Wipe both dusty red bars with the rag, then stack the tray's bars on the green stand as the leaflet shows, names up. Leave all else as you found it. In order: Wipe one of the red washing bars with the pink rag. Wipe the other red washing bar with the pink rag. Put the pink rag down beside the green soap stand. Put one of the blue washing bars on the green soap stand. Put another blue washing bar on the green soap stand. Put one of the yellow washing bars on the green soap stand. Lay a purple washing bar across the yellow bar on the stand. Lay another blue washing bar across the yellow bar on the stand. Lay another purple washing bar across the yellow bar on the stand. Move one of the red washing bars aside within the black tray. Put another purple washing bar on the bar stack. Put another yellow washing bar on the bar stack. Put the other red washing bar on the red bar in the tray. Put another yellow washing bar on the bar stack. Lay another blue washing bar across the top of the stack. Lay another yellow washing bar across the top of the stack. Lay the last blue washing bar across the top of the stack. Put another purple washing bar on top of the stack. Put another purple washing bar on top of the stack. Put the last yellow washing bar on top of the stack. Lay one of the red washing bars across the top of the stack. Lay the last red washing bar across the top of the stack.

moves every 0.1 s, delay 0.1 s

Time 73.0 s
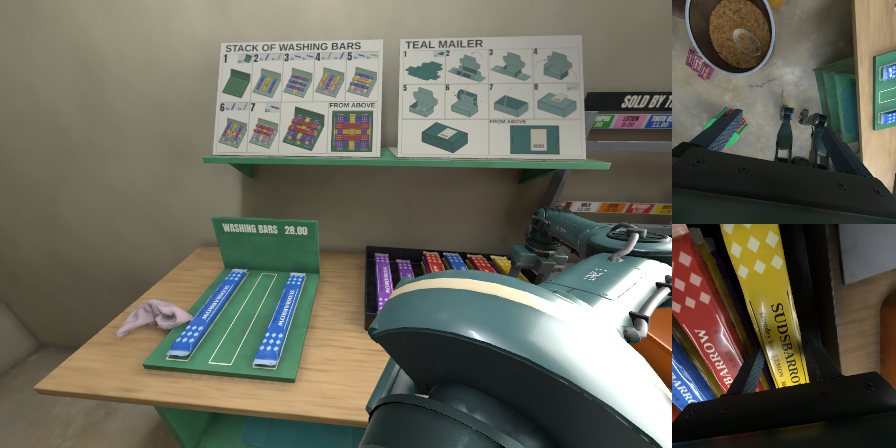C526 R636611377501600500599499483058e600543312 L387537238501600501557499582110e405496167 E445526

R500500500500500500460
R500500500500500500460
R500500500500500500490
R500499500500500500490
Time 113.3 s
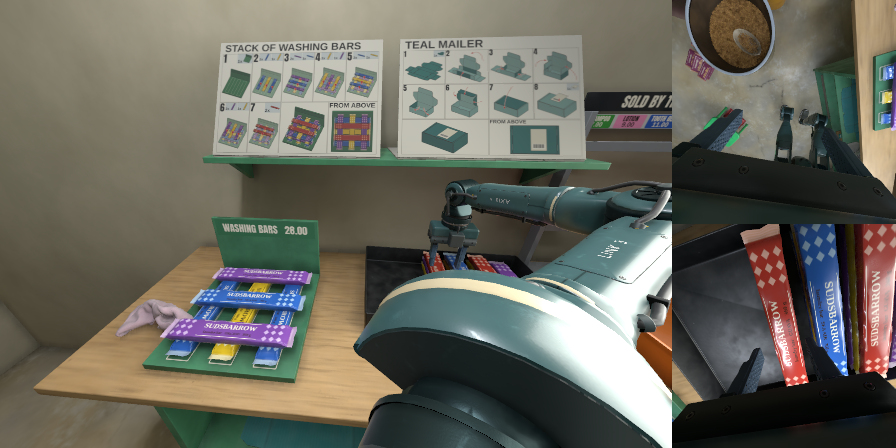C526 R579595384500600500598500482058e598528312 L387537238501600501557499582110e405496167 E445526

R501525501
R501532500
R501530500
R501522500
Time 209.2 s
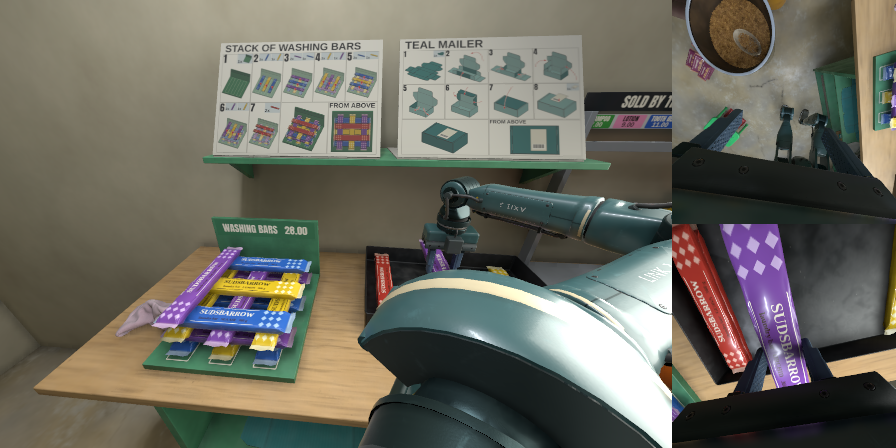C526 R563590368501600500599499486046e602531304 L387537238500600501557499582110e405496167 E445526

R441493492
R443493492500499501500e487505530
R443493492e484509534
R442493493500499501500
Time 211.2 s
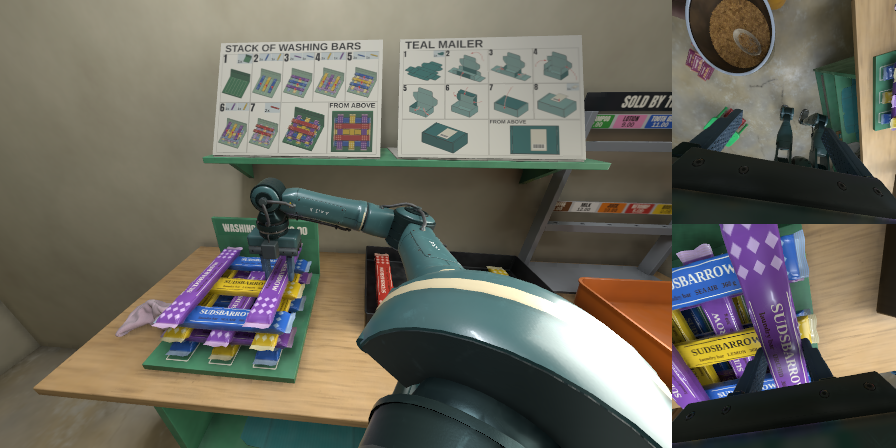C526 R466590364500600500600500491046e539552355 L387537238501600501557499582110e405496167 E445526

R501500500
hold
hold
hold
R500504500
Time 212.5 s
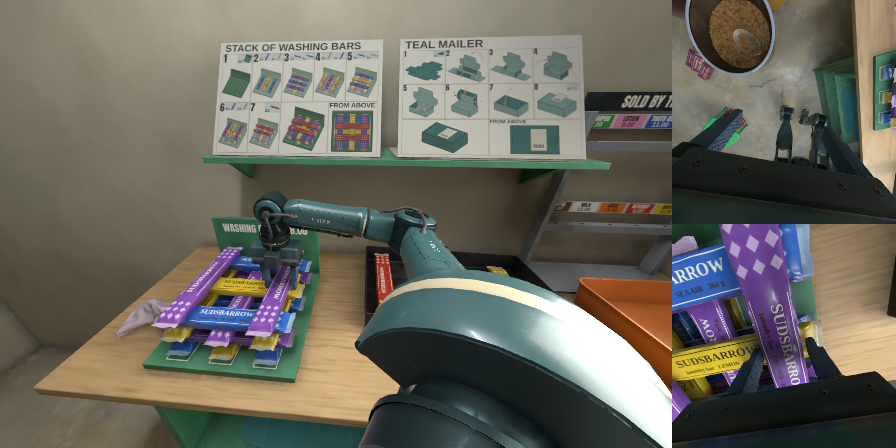C526 R466597364500600500600500491058e540554355 L387537238501600501557499582110e405496167 E445526

hold
R500494500
R501487500
R504476499
R510470498
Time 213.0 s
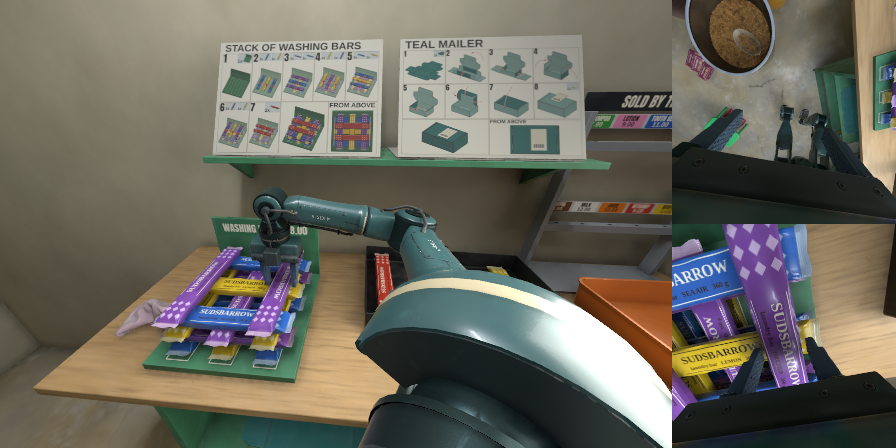C526 R467592364500600500600500491058e541552355 L387537238501600501557499582110e405496167 E445526

R524475494
R538484491
R550493491
R554497493499501499500
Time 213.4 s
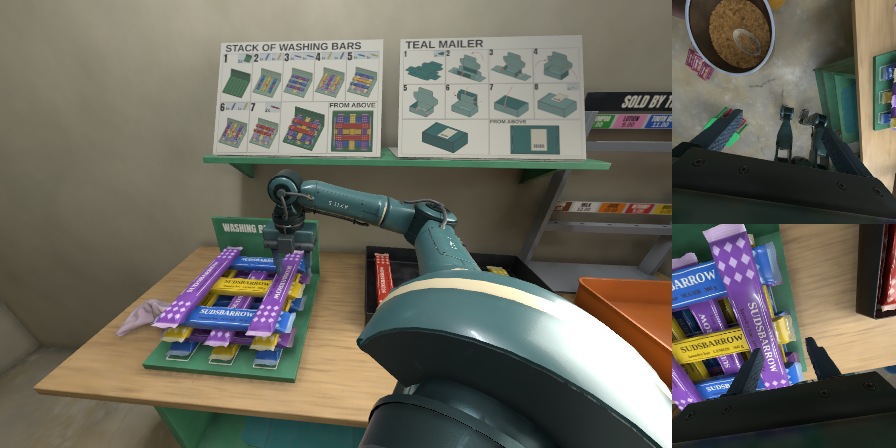C526 R481584361500600501600500491058e554548352 L387537238501600501557499582110e405496167 E445526

R556499498
R557500502
R557501505500501500500
R556502506
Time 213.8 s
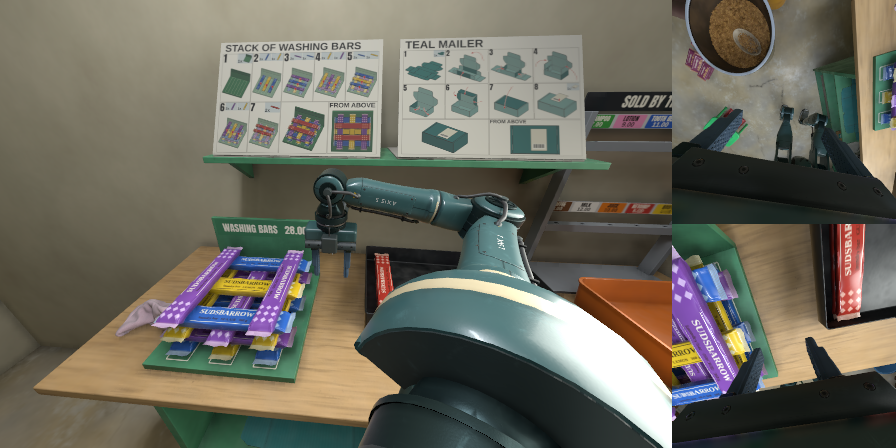C526 R505584362500600500599500489058e576540341 L387537238501600501557499582110e405496167 E445526

R555503507e540482462
R556505507500501499500e534486462
R556506507
R556506507
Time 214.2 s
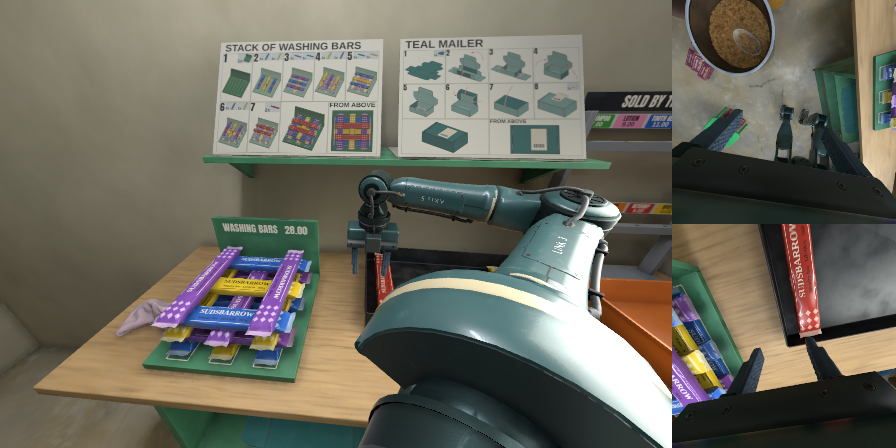C526 R528586364500600500599500488058e592533324 L387537238501600501557499582110e405496167 E445526

R556506508500501500500
R556506508
R556507507e515497468
R556507507500501499500e513500471
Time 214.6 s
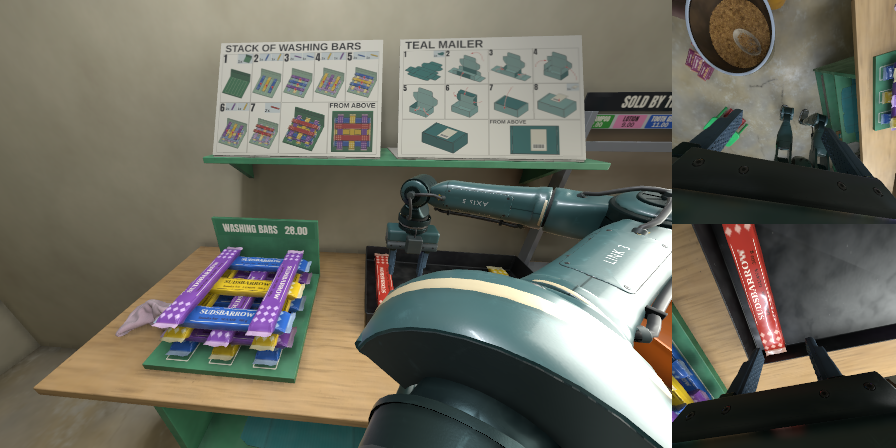C526 R551589367500600500599500487058e599529309 L387537238501600501557499582110e405496167 E445526

R556507507e510500475
R556507508e507499480
R556507507501501499500e506501482
R556507507e505503485
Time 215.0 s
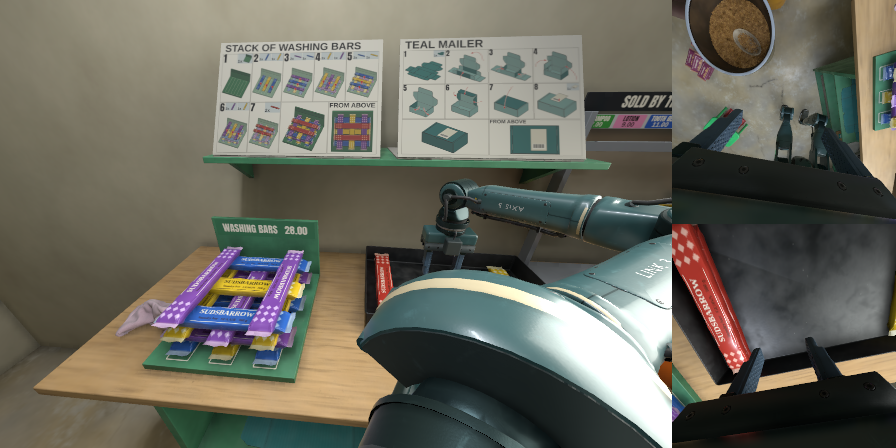C526 R574592370500600500599500486058e603530300 L387537238501600501557499582110e405496167 E445526

R556506507e503504492
R556507507500501499500e502505496
R556507507e501504499
R556507507e500505504
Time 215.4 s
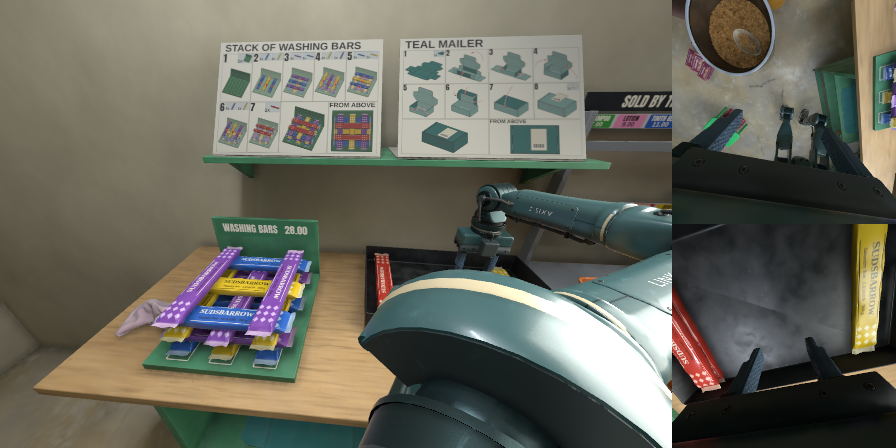C526 R598595372500600500599500484058e604532298 L387537238501600501557499582110e405496167 E445526

R555507507500501499500e499507508
R555507507e498509511
R554507507e497511516
R552508507
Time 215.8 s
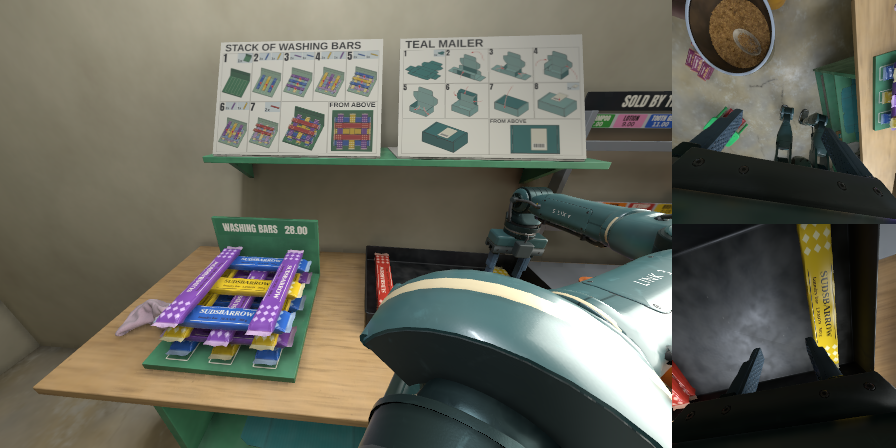C526 R620598375500600500599500483058e603535302 L387537238501600501557499582110e405496167 E445526

R544511506500500499500
R535512505
R521513504
R510512502
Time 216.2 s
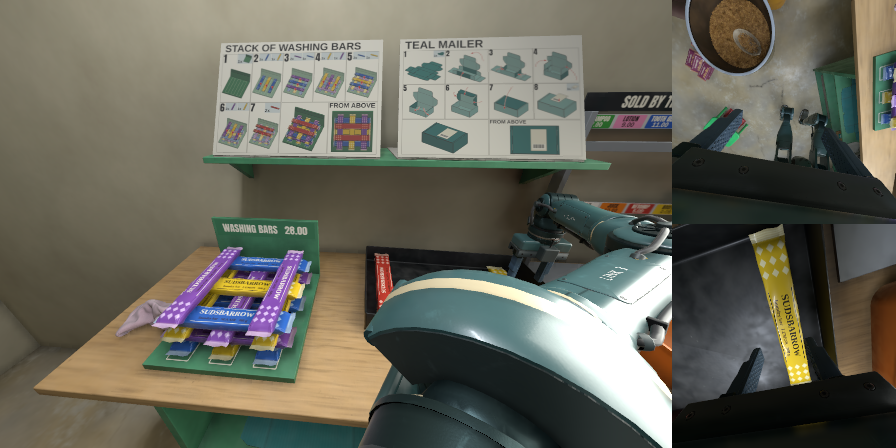C526 R635603377500600500599500483058e600540310 L387537238501600501557499582110e405496167 E445526

R503509501
R500506501
R499504501
hold
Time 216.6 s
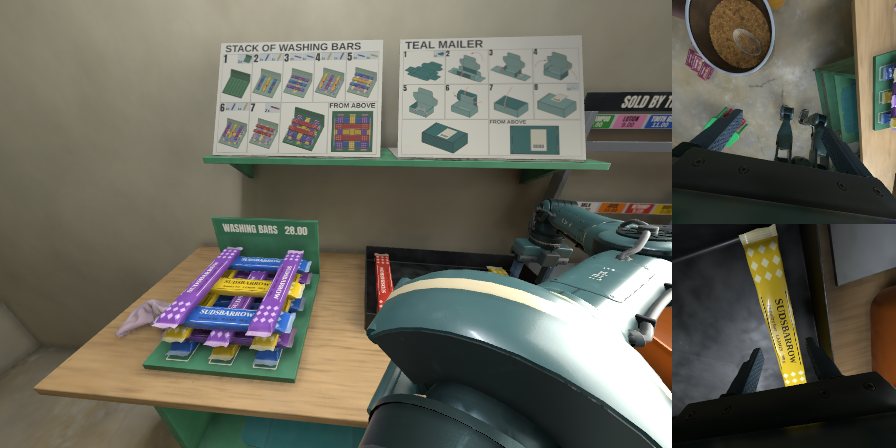C526 R636606377500600500599500483058e600542311 L387537238501600501557499582110e405496167 E445526

R500501500
hold
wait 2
R500507500
R500515500
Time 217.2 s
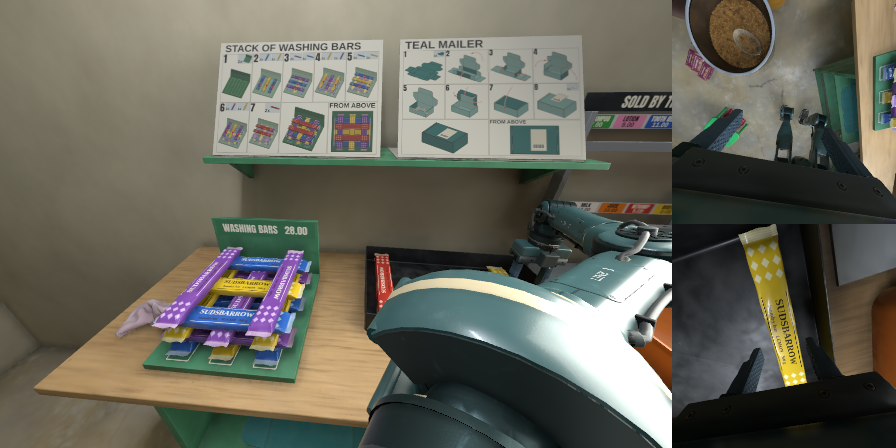C526 R636607377500600500599500483058e600542311 L387537238501600501557499582110e405496167 E445526

R500526500
R500533500
R500531500
R499523500
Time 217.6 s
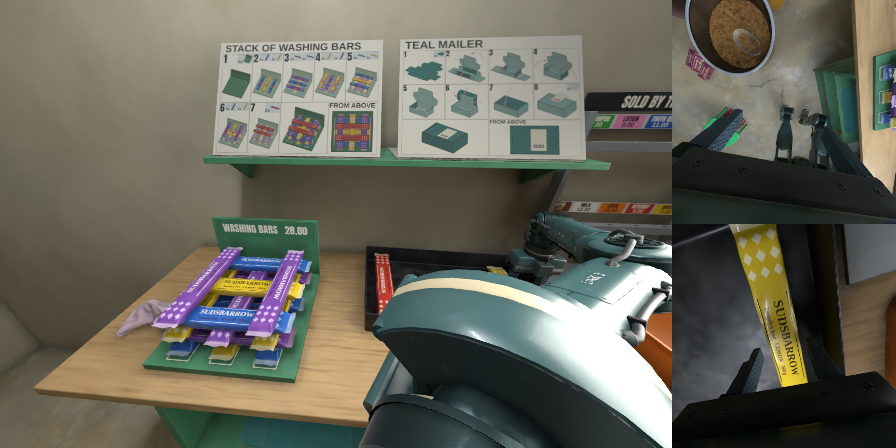C526 R636618377500600500599500483058e599548313 L387537238501600501557499582110e405496167 E445526

R500512500
hold
hold
hold
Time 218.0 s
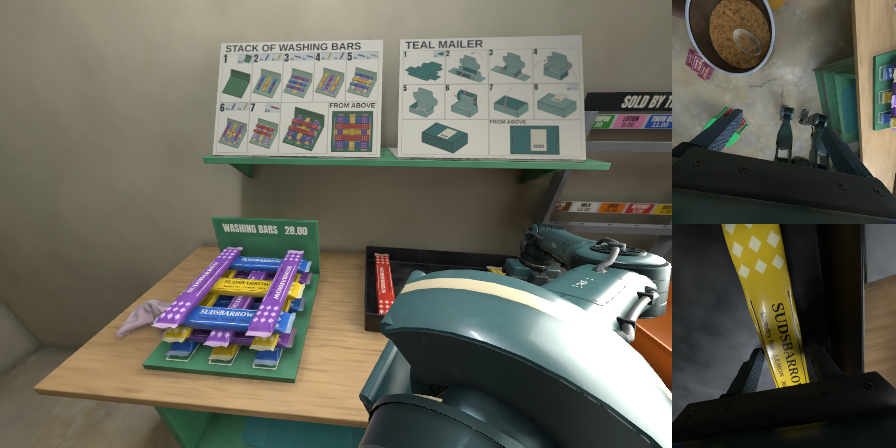C526 R636622377500600500599500483058e599550314 L387537238501600501557499582110e405496167 E445526

R500500500500501500460
R500500500500501500460
R500500500500500500460
R500500500500500500460
R500500500500500500490
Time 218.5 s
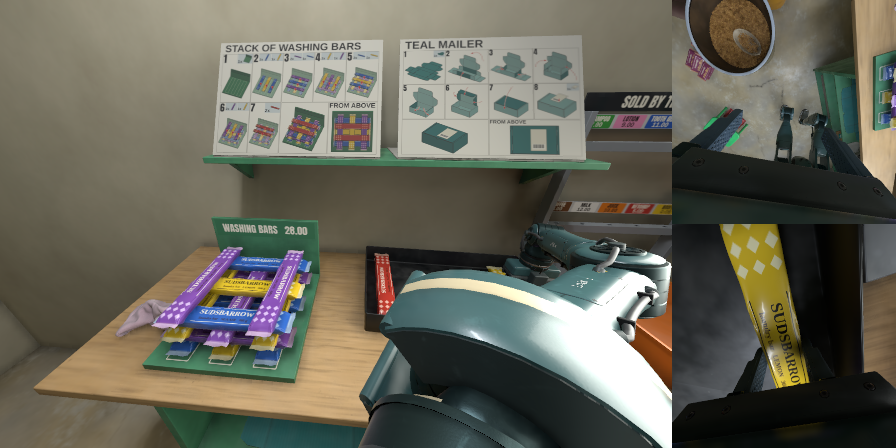C526 R636622377500600500598500483046e599550314 L387537238501600501557499582110e405496167 E445526

R500500500500500500490
R500497500500500500490
R500491500
R500479500
R500465500e504486495
R498456500
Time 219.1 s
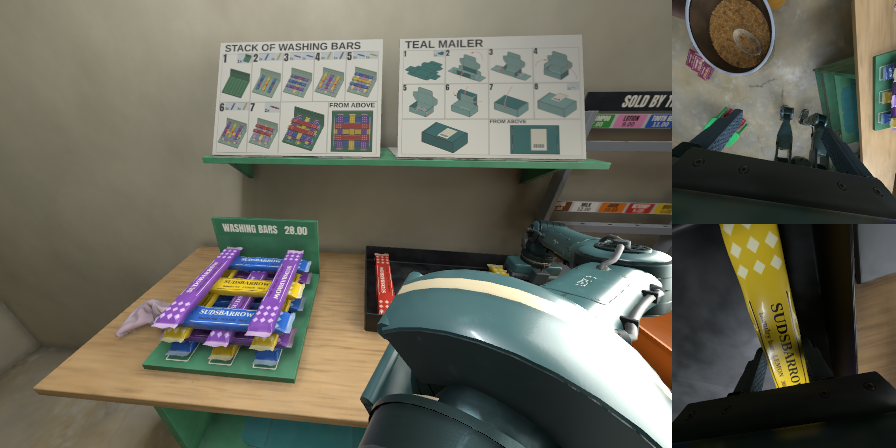C526 R635617377500600500598500483046e599546312 L387537238500600501557499582110e405496167 E445526

R494454499
R483460498
R467469496
R454478495
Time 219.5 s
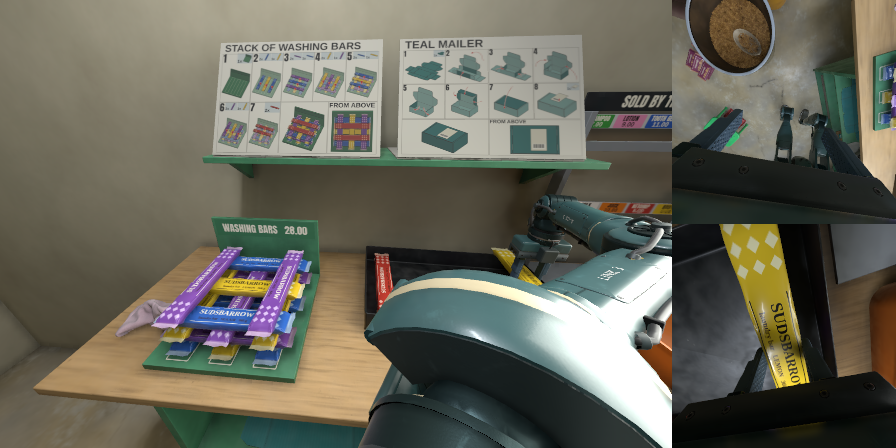C526 R631600377501600500598500483046e602536306 L387537238500600501557499582110e405496167 E445526

R447486494500499501500e506489479
R443491493
R442493493
R442494493
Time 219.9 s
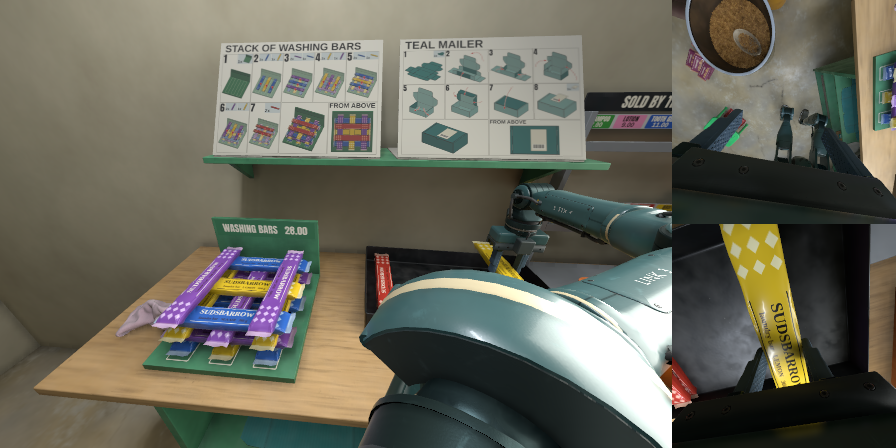C526 R609594374501600500599499484046e603532299 L387537238500600501557499582110e405496167 E445526

R443494493500499501500
R443494493e499497501
R442494494500499502500e498500506
R442494494e497499510
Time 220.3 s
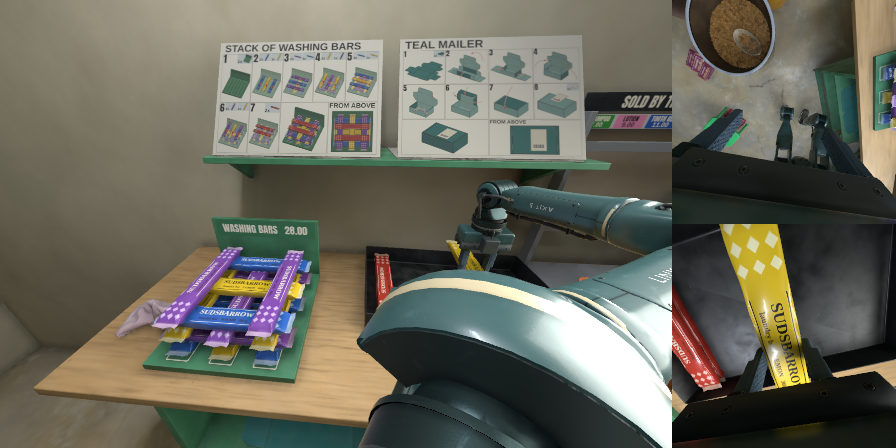C526 R586592371501600500599499484046e603529299 L387537238500600501557499582110e405496167 E445526

R442493494e495498515
R443493493500499501500e494500518
R443494493
R444493493
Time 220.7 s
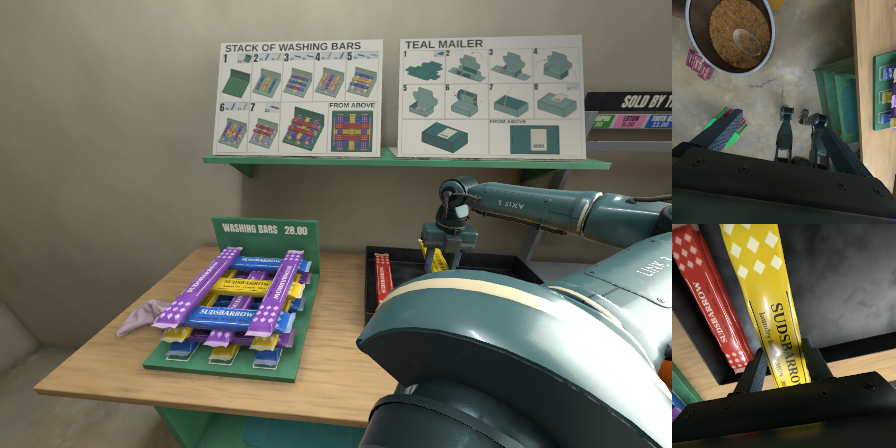C526 R563589369500600500599500485046e601529305 L387537238500600501557499582110e405496167 E445526

R444493493499499500500
R444493493
R443494493500499501500e482509535
R444494493500499501500e480514536
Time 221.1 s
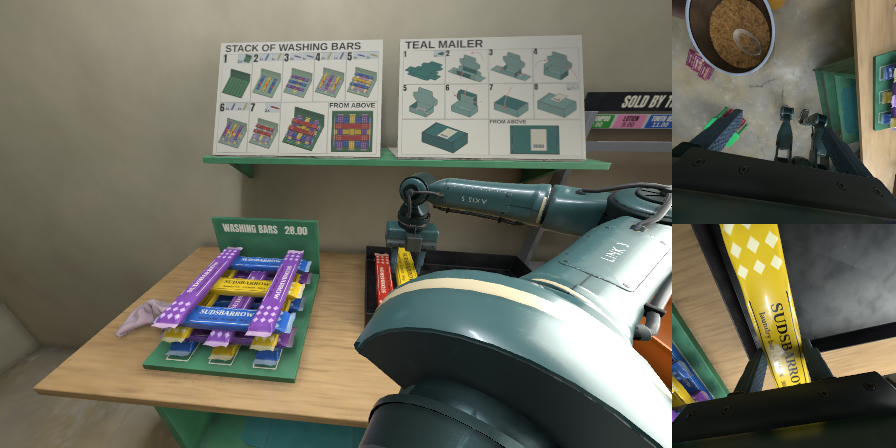C526 R539587366501600499599499486046e595530318 L387537238500600501557499582110e405496167 E445526

R443493493500499501500
R443494493
R443495493500499501500
R444496494
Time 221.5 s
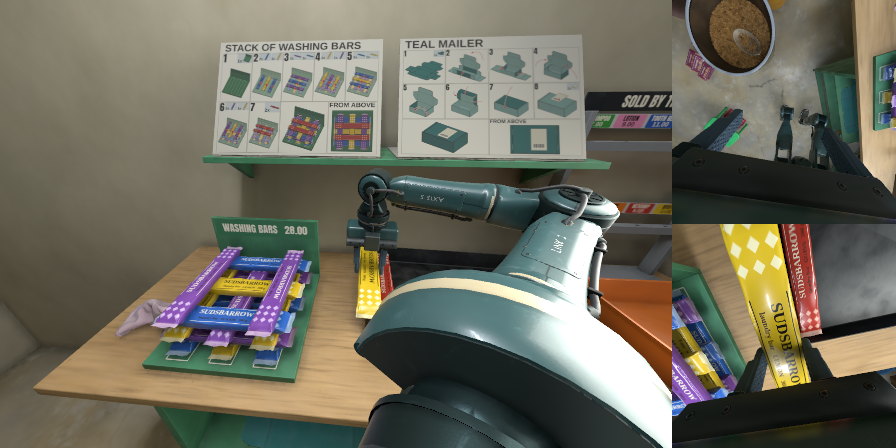C526 R516584363500600500599500487046e583536335 L387537238500600501557499582110e405496167 E445526

R443497496
R443499498500499500500
R443499500
R443499503
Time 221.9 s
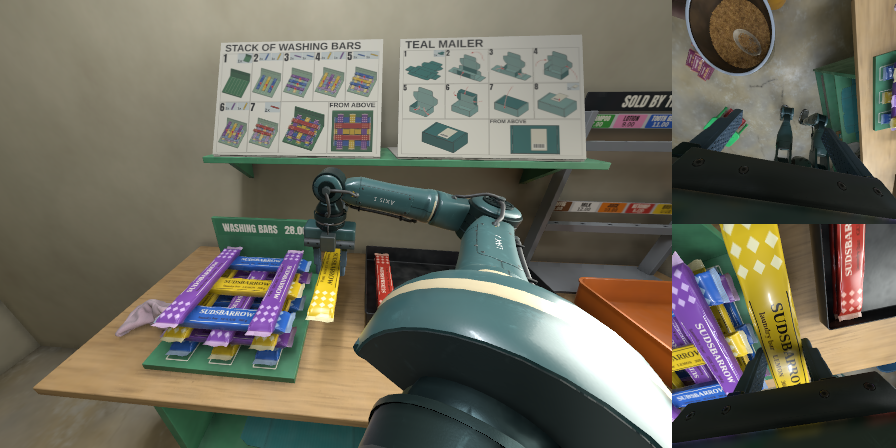C526 R492584362500600500599500488046e561546349 L387537238500600501557499582110e405496167 E445526

R444499505500499501500e444514518
R444499506e444510513
R444498507e442506509
R444500507e443500505
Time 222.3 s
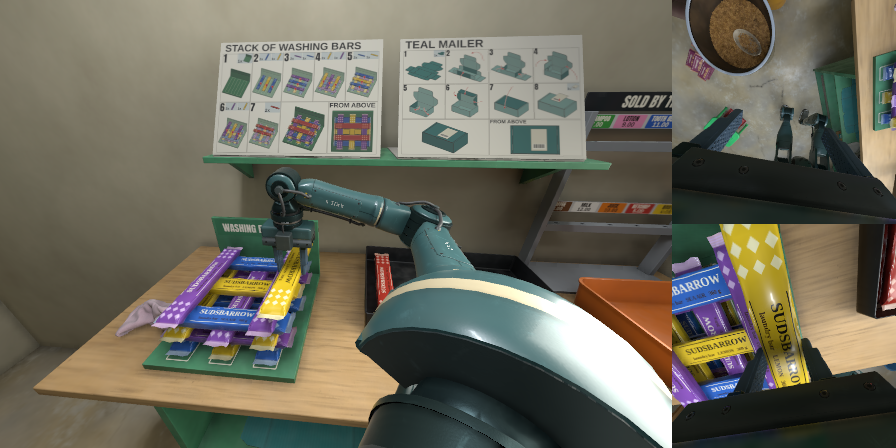C526 R469584364500600499599500489046e537552355 L387537238500600501557499582110e405496167 E445526

R445500508501499501500e448496501
R452502508e454495498
R460505507e461498496
R472509505e473501496
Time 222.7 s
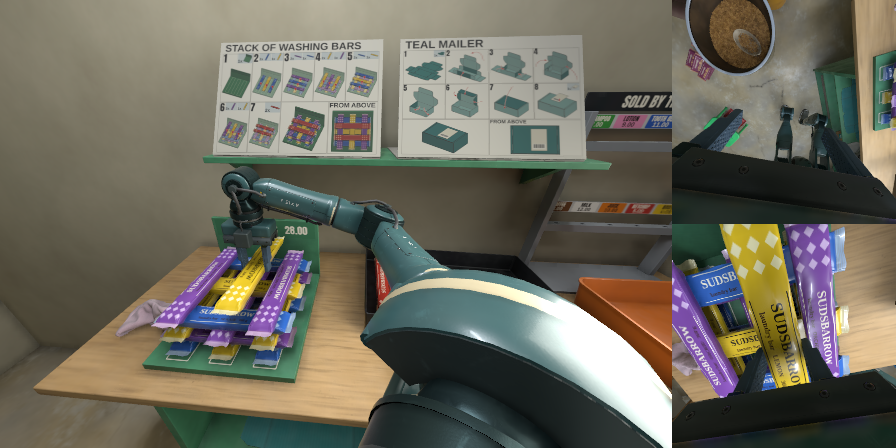C526 R448585367500600499599500490046e517551355 L387537238500600501557499582110e405496167 E445526

R485511502e488504497
R495510502e498504499
R499506501e500502500
R500503500
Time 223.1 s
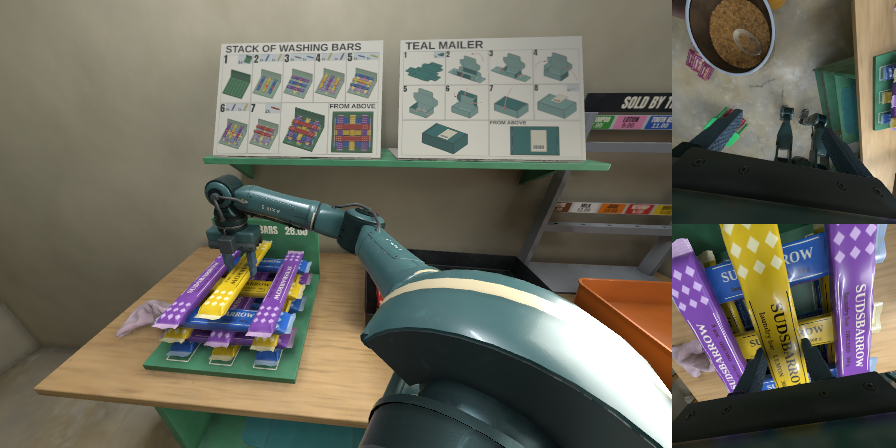C526 R441589368500600500599500490046e514552354 L387537238501600501557499582110e405496167 E445526

R500500500
hold
hold
hold
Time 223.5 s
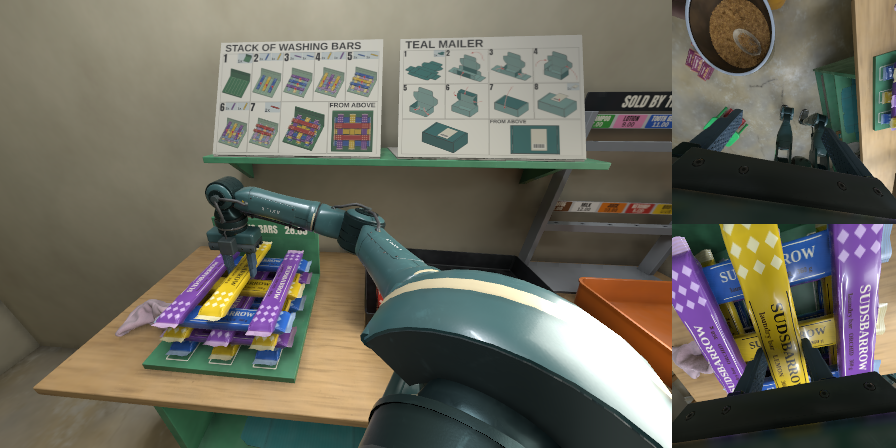C526 R441590368499600500599501490046e514552354 L387537238501600501557499582110e405496167 E445526

R501504497
R501509494500499499500
R501513495
R500513498
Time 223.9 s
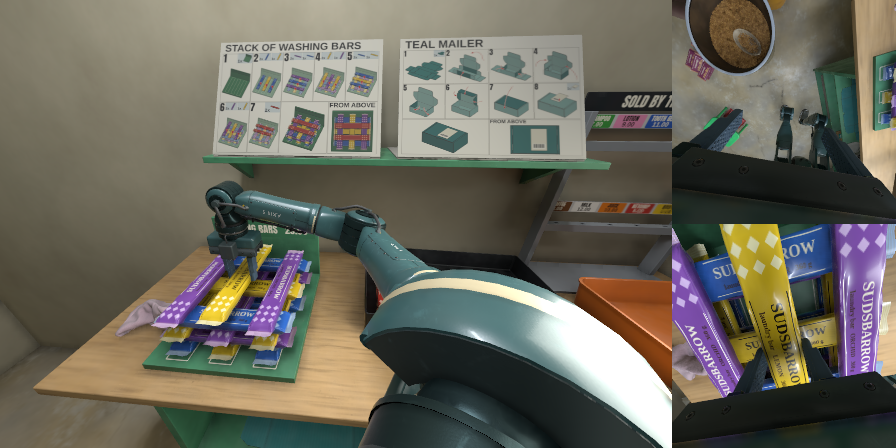C526 R442593366500600500600500491046e514554354 L387537238501600501557499582110e405496167 E445526

R500511500
R500507500500500500512
hold
R500503500
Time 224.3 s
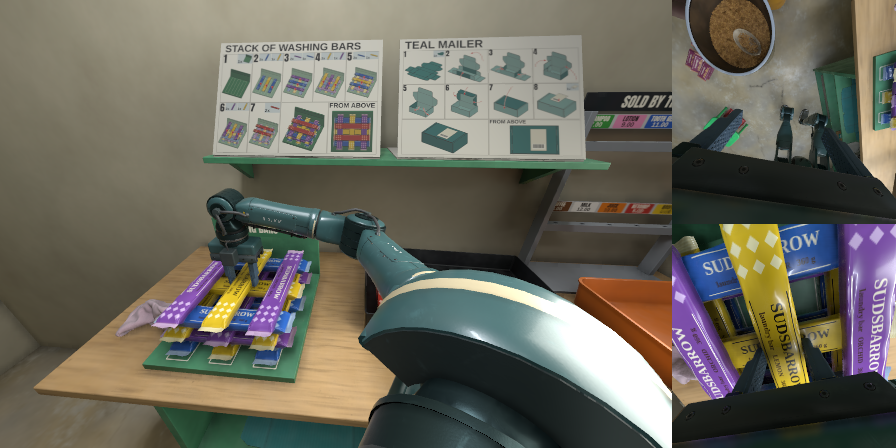C526 R442597366501600500600499491058e515555354 L387537238500600501557499582110e405496167 E445526

hold
R500499500
R500494500
R501486500
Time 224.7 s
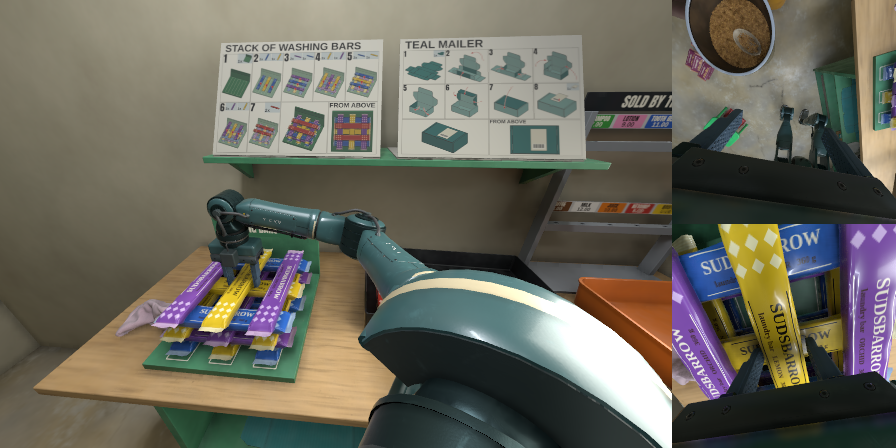C526 R442596366500600500600500491058e515555354 L387537238501600501557499582110e405496167 E445526

R504476499
R511471497
R526476493
R540485492
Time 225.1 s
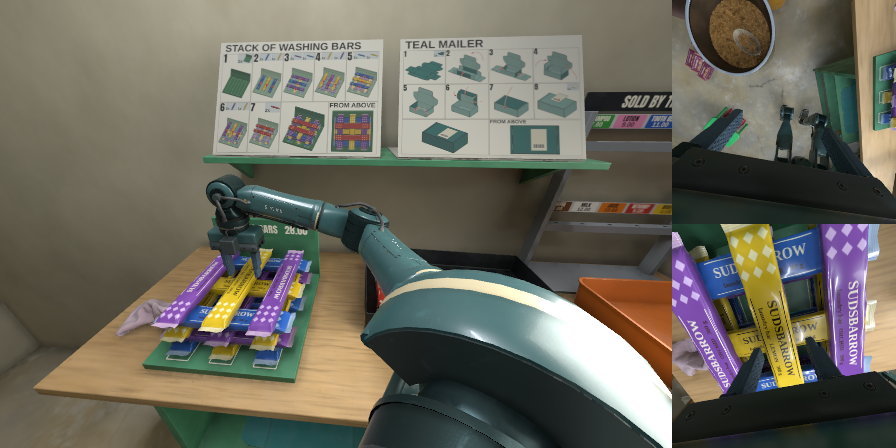C526 R447586365500600500600500491058e519551355 L387537238501600501557499582110e405496167 E445526

R551495496
R555501502500501500500
R556505508
R556507512499501499500
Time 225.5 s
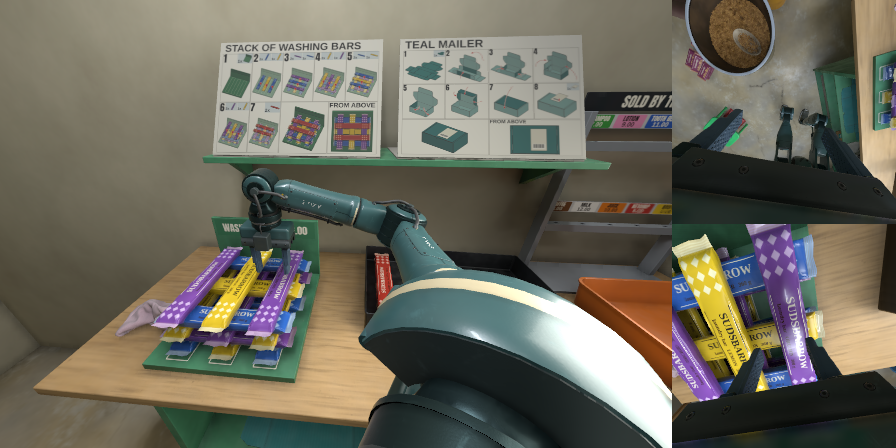C526 R468585365500600501599500490058e541550355 L387537238501600501557499582110e405496167 E445526

R556507516
R554507518
R554507519
R553507519500501500500
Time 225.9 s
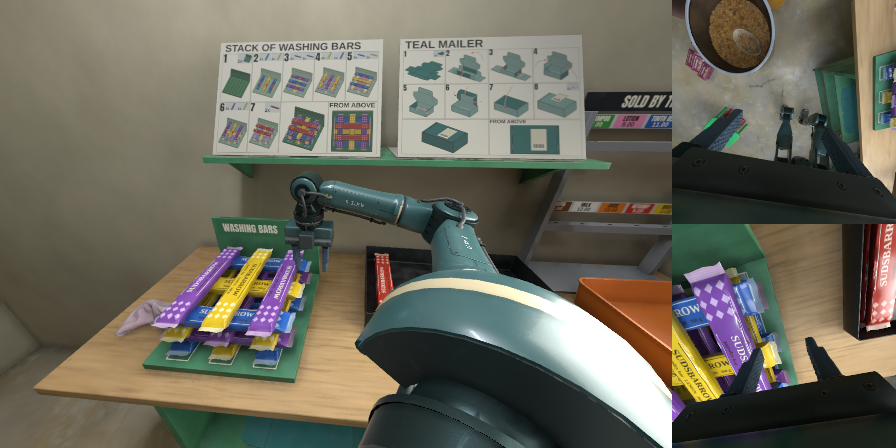C526 R491588372500600500599500489058e562546349 L387537238501600501557499582110e405496167 E445526

R554507520
R553507520500501499500
R553507520
R553507519
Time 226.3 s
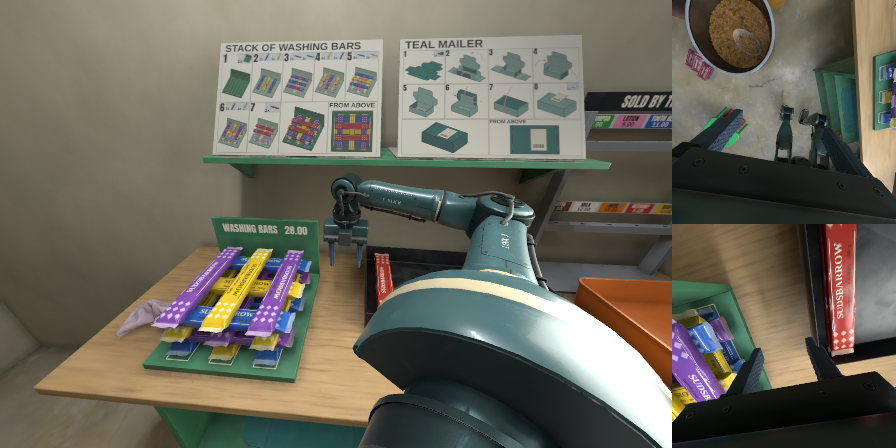C526 R513591381500600499599500488058e577540340 L387537238501600501557499582110e405496167 E445526

R552507519501501500500e524489479
R550508518e519493482
R542510516
R533512512
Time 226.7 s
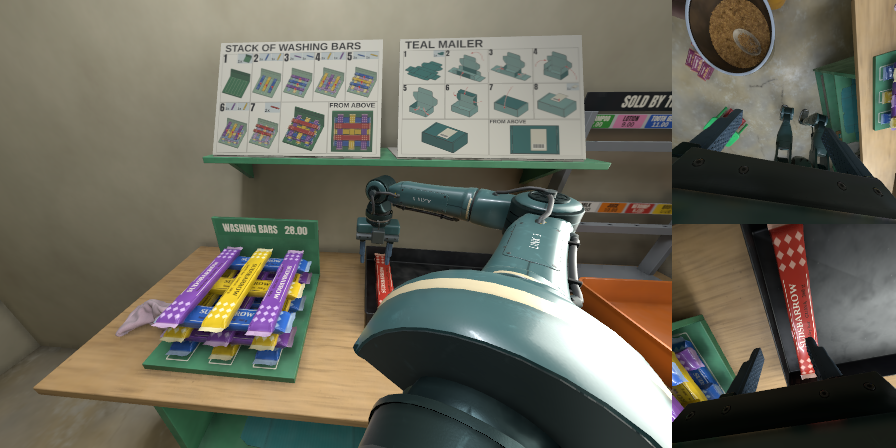C526 R533595388500600500599500487058e585536333 L387537238501600501557499582110e405496167 E445526

R520513507
R510513503
R503510502
R501506501
